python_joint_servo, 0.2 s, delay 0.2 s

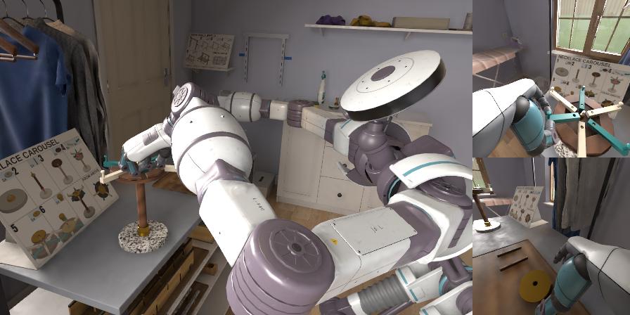R joints 120 76 -85 62 134 -73 -31, 732 -652 895, -16 47 -86, 94 34 1, 68, tips 22 -2 153, 22 119 155, 8 54 93. L joints 134 41 -76 112 68 -87 109, 773 41 1089, 14 -47 -87, -87 -47 12, 0, tips 23 -43 133, 27 -71 136, 8 -55 79. Torso joints 288. Base. Camera 538 864 1469, 0 -93 -37, -100 -1 4
right.servo_j([2.099, 1.328, -1.484, 1.073, 2.332, -1.280, -0.547])
right.gripper.move(0.068)
right.move_thumb(0.022, -0.002, 0.153)
right.move_index(0.022, 0.119, 0.155)
right.move_middle(0.008, 0.054, 0.093)
left.servo_j([2.337, 0.721, -1.321, 1.951, 1.182, -1.514, 1.894])
left.gripper.move(0.000)
left.move_thumb(0.023, -0.043, 0.133)
left.move_index(0.027, -0.071, 0.136)
left.move_middle(0.008, -0.055, 0.079)
torso.move(0.288)
base.move(0.000, 0.000, 0.000)

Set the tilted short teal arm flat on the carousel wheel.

right.servo_j([2.102, 1.328, -1.483, 1.074, 2.331, -1.281, -0.545])
right.move_thumb(0.022, -0.003, 0.153)
right.move_middle(0.009, 0.054, 0.094)
left.servo_j([2.378, 0.705, -1.385, 1.999, 1.061, -1.550, 1.903])
left.move_thumb(0.026, -0.055, 0.127)
left.move_index(0.029, -0.059, 0.129)
left.move_middle(0.009, -0.055, 0.079)
torso.move(0.287)
